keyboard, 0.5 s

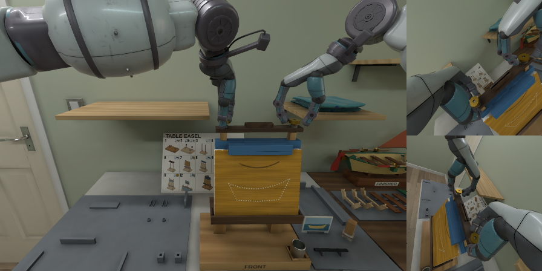R 261 134 515, 3 100 0, -75 2 66, 35, tips 21 30 153, 34 86 155, 9 86 155. L 58 138 516, 0 100 1, -19 1 -98, 35, tips 22 -31 153, 34 -86 155, 9 -86 155. Base. Head 0 20. Camera 1389, 0 34 94, 100 0 0

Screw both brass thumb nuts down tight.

R> d1 k1 q50 x17 thumb 0 9 0 index 0 -7 0 middle 0 -8 0 L> d1 s1 q50 l1 x15 thumb 0 -6 0 index 0 10 0 middle 0 9 0
